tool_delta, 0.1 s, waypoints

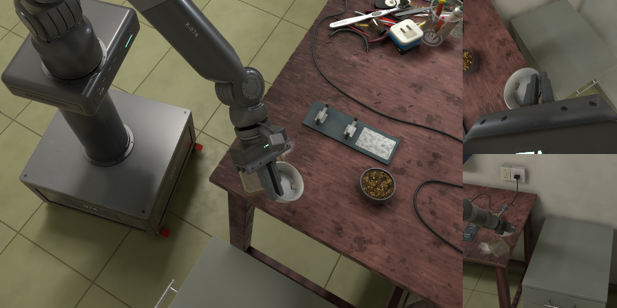R 77 825 323, 31 71 -63, -75 -23 -62, 8. Camera 928, -1 90 44, 100 1 0

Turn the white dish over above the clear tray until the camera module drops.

R454523464496493480499
